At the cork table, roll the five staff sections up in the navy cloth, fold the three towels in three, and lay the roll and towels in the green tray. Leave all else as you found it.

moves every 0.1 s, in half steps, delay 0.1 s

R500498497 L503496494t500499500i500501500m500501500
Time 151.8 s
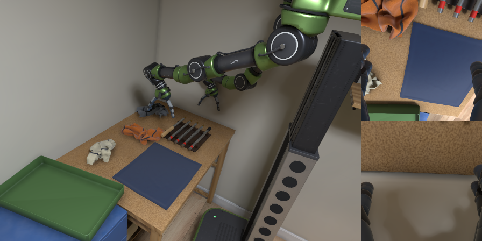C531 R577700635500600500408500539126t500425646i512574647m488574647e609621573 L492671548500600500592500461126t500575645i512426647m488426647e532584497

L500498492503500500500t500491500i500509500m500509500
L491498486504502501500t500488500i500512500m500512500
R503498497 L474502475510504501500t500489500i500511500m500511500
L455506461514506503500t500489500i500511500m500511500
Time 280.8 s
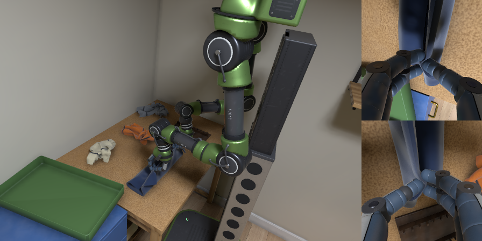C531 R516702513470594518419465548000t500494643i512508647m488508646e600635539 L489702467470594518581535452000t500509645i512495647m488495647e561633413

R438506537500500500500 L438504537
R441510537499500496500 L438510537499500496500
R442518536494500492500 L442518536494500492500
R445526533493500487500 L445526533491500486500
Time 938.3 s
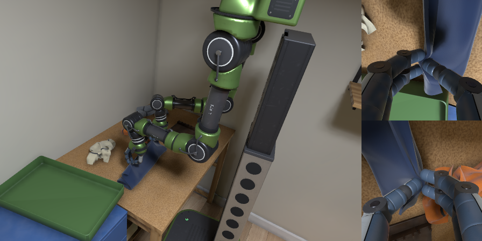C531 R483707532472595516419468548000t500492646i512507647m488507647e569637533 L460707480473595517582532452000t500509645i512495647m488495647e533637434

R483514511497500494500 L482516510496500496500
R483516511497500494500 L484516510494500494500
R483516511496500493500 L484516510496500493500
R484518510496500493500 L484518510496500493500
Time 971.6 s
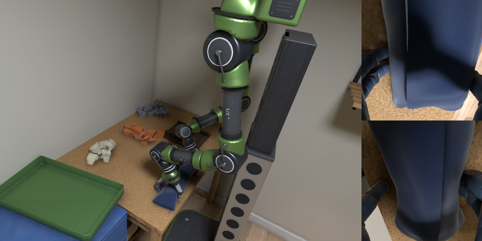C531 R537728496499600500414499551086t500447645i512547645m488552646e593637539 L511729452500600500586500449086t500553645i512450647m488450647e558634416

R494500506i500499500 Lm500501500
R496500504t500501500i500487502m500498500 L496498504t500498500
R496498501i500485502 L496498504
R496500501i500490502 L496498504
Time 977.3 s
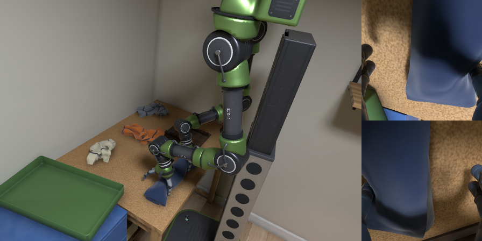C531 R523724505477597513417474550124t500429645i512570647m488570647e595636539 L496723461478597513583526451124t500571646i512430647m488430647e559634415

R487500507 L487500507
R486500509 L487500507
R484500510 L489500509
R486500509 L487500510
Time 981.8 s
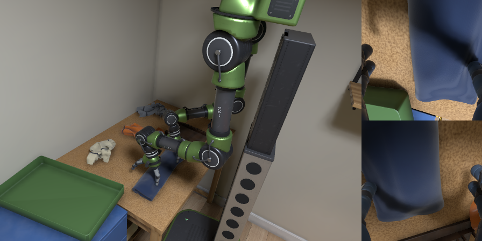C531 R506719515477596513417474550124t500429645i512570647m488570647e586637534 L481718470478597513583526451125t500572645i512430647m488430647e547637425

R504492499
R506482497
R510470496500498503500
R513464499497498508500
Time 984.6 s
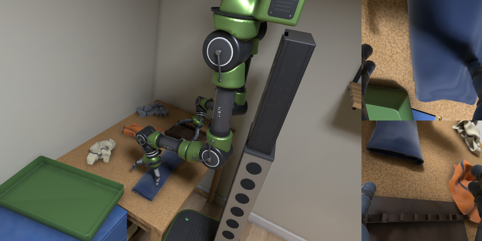C531 R531710555431548446428448545123t500429645i512570647m488570647e585637521 L481718470478597513583526451125t500572645i512430647m488430647e547637425

R499496493503502497500
R496494487504504496500 L501498499
R489492477508506489500 L501496499
R484488468513510484500 L501492499
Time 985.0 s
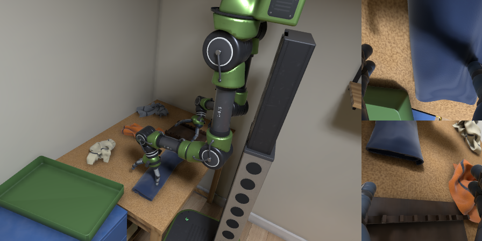C531 R530709554432551447427449545123t500429645i512570647m488570647e586637520 L481718470478597513583526451125t500572645i512430647m488430647e547637425

R480486458517512480500 L501490499
R479486451518514479500 L504490499499500499500
R476488448518516476500 L506492497
R474490446520516474500 L506492497
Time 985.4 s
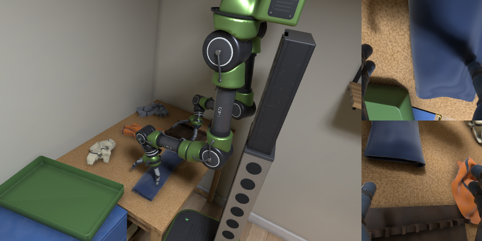C531 R527707547436564458424454546123t500429645i512570647m488570647e593635513 L481717470478597513583525451125t500572645i512430647m488430647e547637424

R474492446520516474500
R474492446521516476500 L504494499
R473494445521516476500 L504496499499500499500
R473496442520514474500 L506498497
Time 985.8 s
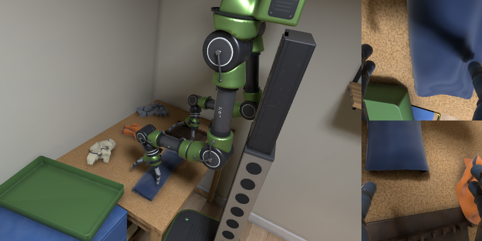C531 R522706539443578472422460548123t500429645i512570647m488570647e605632513 L482716470479597513583525450125t500572645i512430647m488430647e548637424

R470500439520512474500 L507500496497500497500
R469502435521510473500 L510500493499500496500
R466508432521510473500 L513502493497500494500
R466512429520508472500 L514502491497500494500
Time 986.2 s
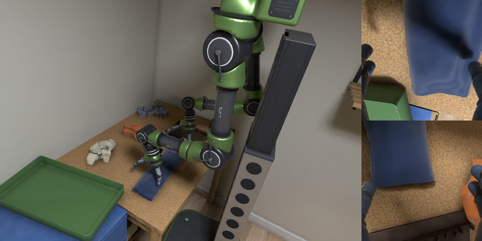C531 R516707527457590489419467549123t500429645i512570647m488570647e609633528 L483716469481598511584522450125t500572645i512430647m488430647e548637424

R466516429520508472500 L516504490497500494500
R467520434520508472500 L516506490497500494500
R474522444520508472500 L516508490497500494500
R480526458520508472500 L514510491496500493500
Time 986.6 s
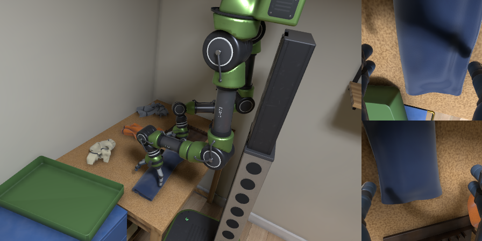C531 R511710517471596500417474549123t500429645i512570647m488570647e599636534 L485717467484598510584519450125t500572645i512430647m488430647e548637424

R489532475511506472500 L513514493496500493500
R493540487501502473500 L510518496494500492500
R499552496493500473500 L506526497494500489500
R500560500489500475500 L503534500493500487500
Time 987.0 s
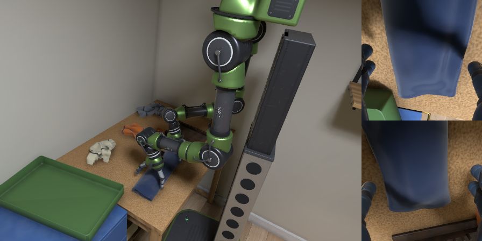C531 R509718513489599506415487551123t500429645i512570647m488570647e583638533 L487720466489599506585512449125t500572645i512430647m488430647e546637425

R500560500489500480500 L501540501491500486500
R500552500491500486500 L501540501491500486500
R500536500 L500532500493500487500
R501524501497500497500 L501522499494500492500
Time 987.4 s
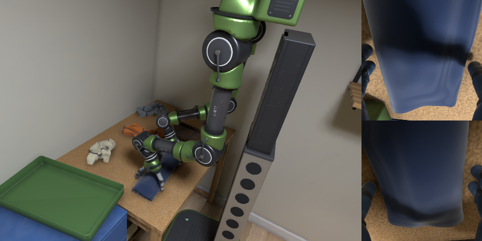C531 R509726513499600501414498551123t500429645i512570647m488570647e575637532 L487726466497600502586504449125t500572645i512430647m488430647e541637428

R503512500499500499500
L503504500
hold
hold
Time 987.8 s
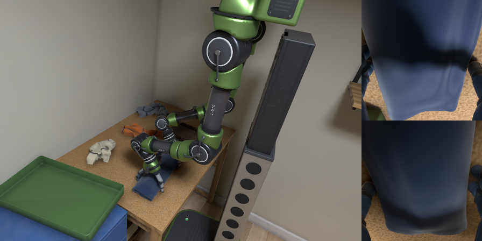C531 R509729513500600500414500551123t500429645i512570647m488570647e573637532 L487729466499600500586501449125t500572645i512430647m488430647e538638431

hold
Rt500506500i500492500m500492500 Lt500491500i500507499m500508499
Ri500490500m500490500 Lt500496501i500501500m500501500
R503500500t500505500i500496499m500496499 Lt500494502i500503501m500503501
Rt500505500i500497499m500497499 Lt500489502i500508502m500507502
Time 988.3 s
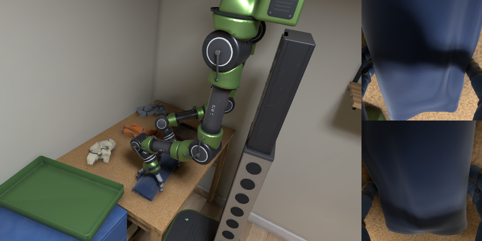C531 R509729513500600500414500551112t500434645i512563647m488563647e572637532 L487729466499600500586501449115t500566646i512434647m488435647e538638431

Rt500505501i500498500m500498500 Lt500487502i500511502m500511502
Rt500510501i500493501m500493501
Rt500513502i500490502m500490502 Lt500494500i500505500m500505500
Rt500510501i500492501m500492501 Lt500495500i500504500m500504500
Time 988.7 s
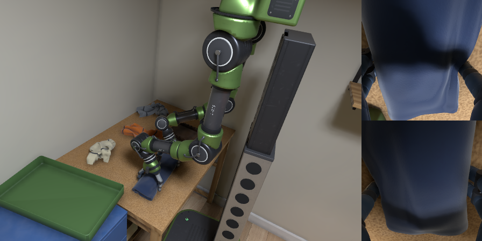C531 R510729513500600500414500551099t500442646i512558647m488558647e573637532 L487729466500600500586500449096t500555648i512442649m488443649e538638431

Rt500505500 Lt500495500i500504500m500504500
Rt500501499i500498499 L500500500500500500500t500495499i500504499m500504499
R503500497m500499499 Lt500497499
Lt500499499i500501499m500501499
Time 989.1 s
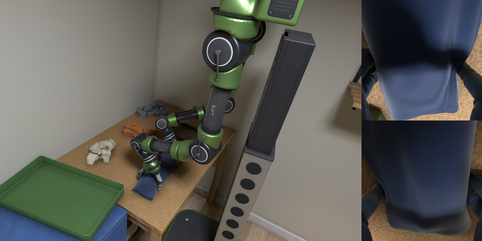C531 R510729513500600500414500551087t500448646i512552647m488552648e573637532 L487729466500600500586500449087t500551648i512446649m488447649e538638431

Ri500499500 Lt500500499i500501499m500501499
R504498499m500499500
Lt500500499
hold
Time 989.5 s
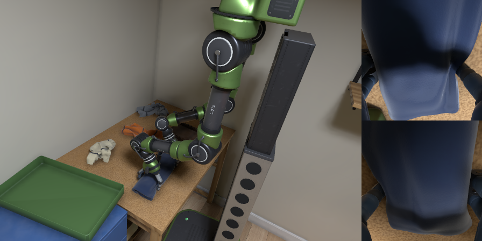C531 R510729513500600500414500551086t500448646i512552647m488552647e573637532 L487729466500600500586500449084t500550646i512448647m488449647e538638431

Rt500499500 Li500501500m500501500
hold
hold
hold
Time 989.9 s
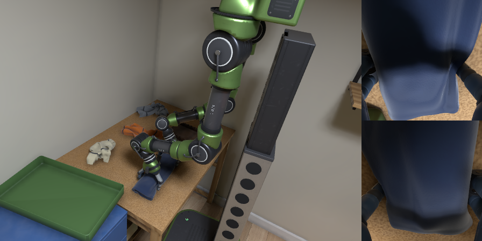C531 R510729513500600500414500551087t500448646i512552647m488552647e573637532 L487729466500600500586500449084t500550646i512449647m488449647e538638431

hold
L504498499
hold
hold
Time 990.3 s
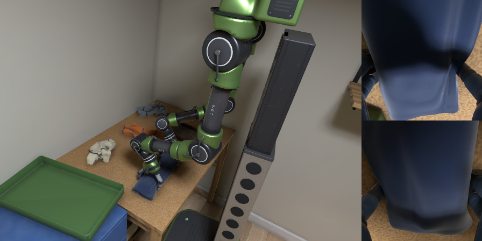C531 R510729513500600500414500551087t500448646i512552647m488552647e573637532 L487729466500600500586500449084t500550646i512449647m488449647e538638431

Lt500501500
hold
hold
R504500499 L504500499
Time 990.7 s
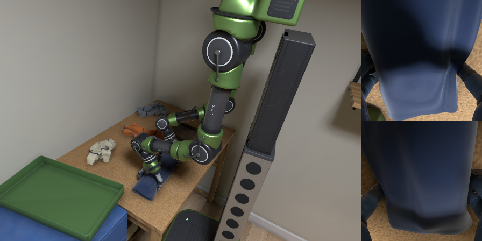C531 R510729513500600500414500551087t500448646i512552647m488552647e573637532 L488729466500600500586500449085t500551646i512449647m488449647e538638431

R508500497 L507500496
R516500493 L513500493
R521498490 L518498490
R527498484 L523498489
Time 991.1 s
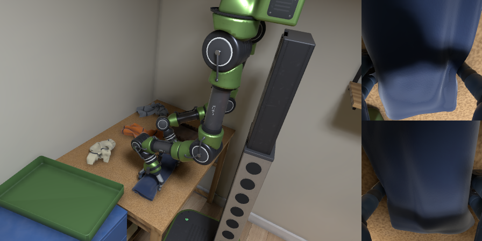C531 R511729512500600500414500551087t500448646i512552647m488552647e574637532 L489729465500600500586500449085t500551646i512449647m488449647e539638430

R531498483 L525498486
R534500480 L527500484
R534500480 L528500483
R534500480t500491500i500509500m500509500 L528500483
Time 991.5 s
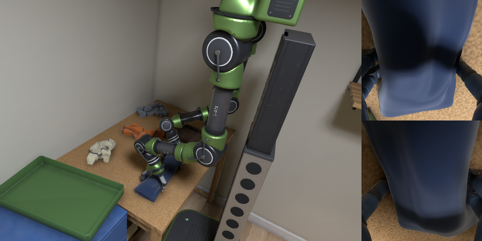C531 R517729509500600501414500551087t500448646i512552647m488552647e579638532 L493729463500600500586500449085t500551646i512449647m488449647e543637427

R532500481i500511499m500511499 L528498483
R532498481t500493499m500510499 L530498484
R532498481m500505499 L530498484t500505500i500497500m500496500
R534498480 L530500484t500510500i500490499m500489499
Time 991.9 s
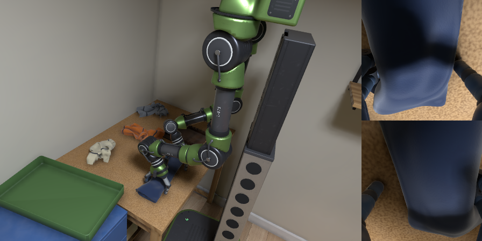C531 R522728505500600501414499551107t500439646i512563646m488564646e583638533 L498728460500600500586500449087t500552646i512447647m488448647e547637424

R535500481m500499500 L528500483i500489499m500488499
R535500481i500498501m500498501 L528500483i500492499m500491499
R534500483i500497501m500496501 L528500483
R532500481i500496501m500495501 L525500486
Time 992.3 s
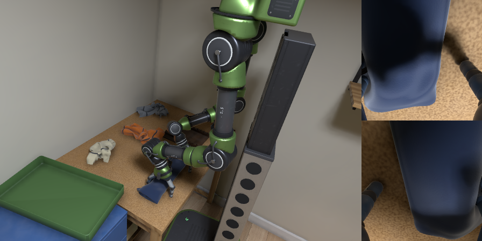C531 R527728503500600501414499551109t500439645i512564646m488565646e586637534 L502728458499600500586501449108t500560646i512435646m488435646e550636422

R528500483i500496501m500495501 L524500487i500502501m500501500
R521500487i500495501m500495501 L518500490i500504501m500503501
R516500493i500495501m500495501 L514500491i500505502m500504501
Ri500495501 Li500506501m500505501
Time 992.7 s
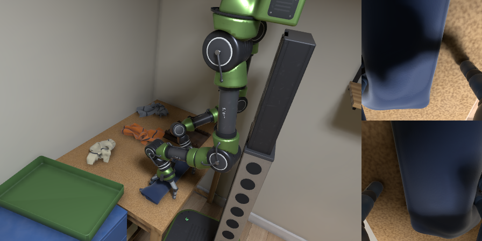C531 R531729500500600501414499551105t500439645i512561646m488561646e590637536 L505728456499600500586501449109t500561646i512435646m488435646e554635419

Rm500496501 Li500506501m500506501
Li500506501m500506501
Li500506501m500506501
Rm500497500
Li500505501
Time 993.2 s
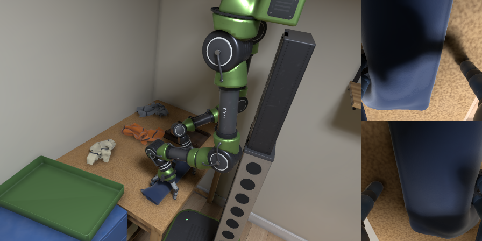C531 R531729500500600500414500551104t500439645i512560647m488560647e590637536 L506728455499600500586501449105t500561646i512439646m488439646e554635419

Lm500504501
hold
R500498500t500493500i500505500m500506500 L500500500t500508500i500495501m500495501
R496500501t500490500i500510500m500511500 L494500503t500510500i500491501m500490501
R492500506i500511500m500512500 L490500507i500490501m500490500
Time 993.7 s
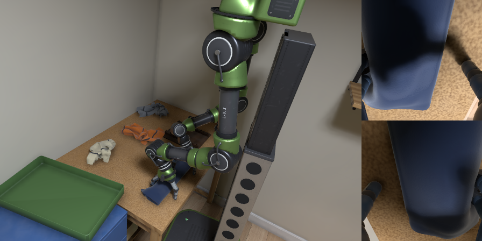C531 R531729500500600500414500551110t500435645i512562647m488562647e590637536 L505728455499600500586501449111t500565646i512437647m488437647e554635419

R487500507m500507500 L484498510i500494500
R484498510i500501500m500501500 L483496511t500501500i500499499m500499499
R482496510501500504500 L482494510503500503500
R482492510506500508500 L483492511504500507500
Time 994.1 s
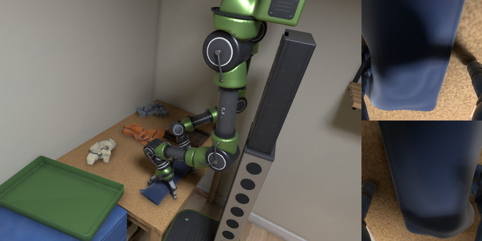C531 R529728501500600500414500551125t500429645i512571647m488571647e589637535 L503728457500600500586500449124t500571646i512430647m488430647e552636421

R484490510509500514500 L484490510507500513500
R489486509510500518500 L489486509509500517500
R492484506511500520500 L490484507511500520500
R493482504513500521500 L493484504513500521500
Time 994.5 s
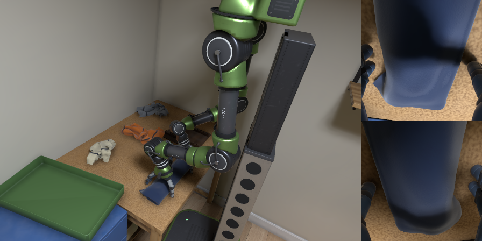C531 R526727503492600505414490551124t500429645i512570647m488570647e590637536 L500727459492600504586509449124t500571646i512430647m488430646e553636420

R494484503511500520500 L494486503513500521500
R496488504510500518500 L497488503511500520500
R497490503507500516500 L497490503509500514500
L499492501507500510500
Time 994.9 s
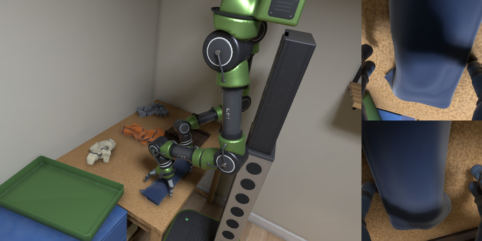C531 R525724504481597512416477550124t500429645i512570647m488570647e594636539 L499724460481597511584522450124t500571646i512430647m488430646e559634416

R499496499503500506500
R500498500
hold
hold
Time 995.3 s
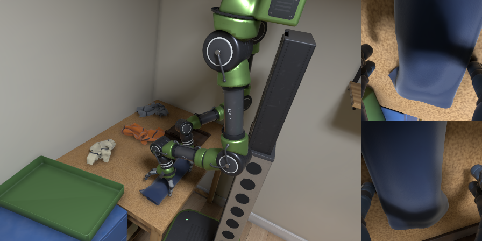C531 R524724504477596513417474549124t500429645i512570647m488570647e596636540 L498723460478597514583526451124t500571646i512430647m488430646e561633414

R497496503 L497496503
R493494504 L493494504
R490492507 L490490507
R490490507 L490490507
R490490507 L490490507
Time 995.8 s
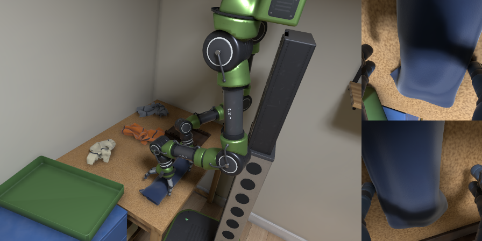C531 R523723505477596513417474549124t500428645i512570647m488570647e595636539 L497722460478597514583526451124t500571646i512430647m488430646e560633415

R489490506 L490490507
R489490506t500501501 L489490506
R489490506 L487492507
R487492507t500502501 L487492507
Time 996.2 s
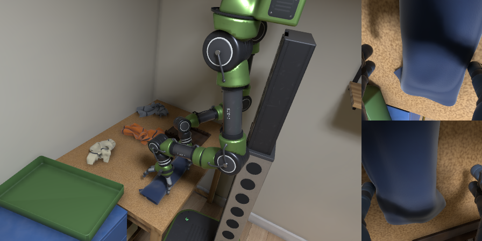C531 R522721506477597513417474549125t500428645i512570647m488570647e595636539 L495721461478597514583526451124t500571646i512430647m488430646e559634415

R486492509 L489492509
R486494509 L487492507
R486494509 L486494509
R486494509t500503501 L484494510
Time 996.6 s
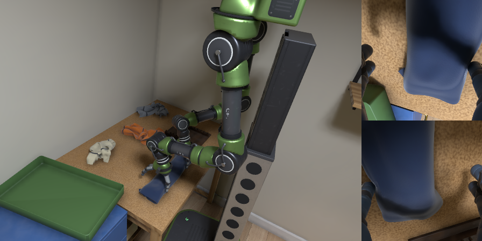C531 R519720507477597513417474549125t500428645i512570647m488570647e594636538 L493720463478597514583526451124t500572645i512430647m488430646e557634417

R486496509 L484496510
R486496509 L484496510
R486498509 L486498509
R484498510t500501500 L486498509
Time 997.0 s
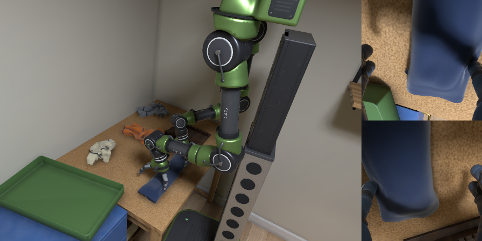C531 R517719508478597513417474549123t500429646i512570647m488570647e593637537 L490719464478597514583526451125t500572645i512430647m488430646e556635418

R486498509 L486498509
R490498507 Lt500499500
hold
hold
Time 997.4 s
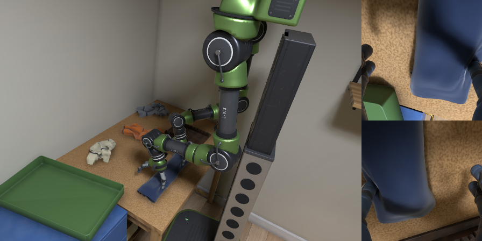C531 R514719510478597513417474549123t500430646i512570647m488570647e591637536 L488719466478597514583526451124t500571645i512430647m488430646e553636420

hold
Rt500500499
hold
Rt500499500 L501500501
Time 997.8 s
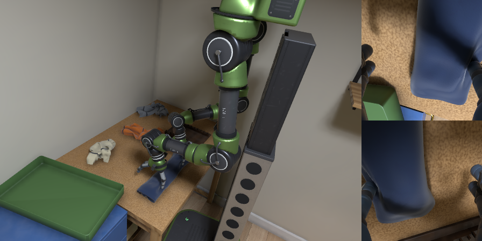C531 R514719510477597513417474549123t500430646i512570647m488570647e591637536 L488719466478597514583526451124t500571645i512430647m488430646e553636420

R500500500 L499500501
R497500503 L497498503
R493498504 L492498506
R489498509 L489498509t500499501
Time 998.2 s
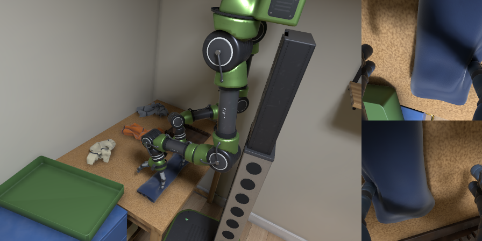C531 R514719510477597513417474549124t500428645i512570647m488570647e591637536 L487719466478597514583526451124t500571645i512430647m488430646e553636420

R484498510 L483498511
R480498511 L480498511
R479498513 L479498513
R477498514t500502501 L479498513
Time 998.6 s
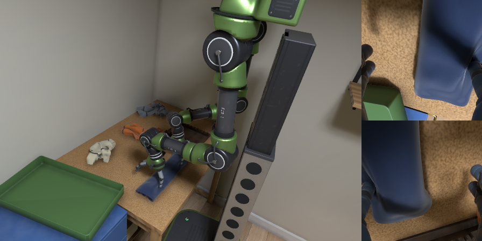C531 R511718512478597513417474549125t500428645i512570647m488570647e589637535 L485718468478597514583526451124t500571646i512430647m488430646e551636422

R479498513t500503501 L479498513
R479498513 L479498513
R479500513t500504502 L480500511
R477500514t500504502 L479498513t500498500
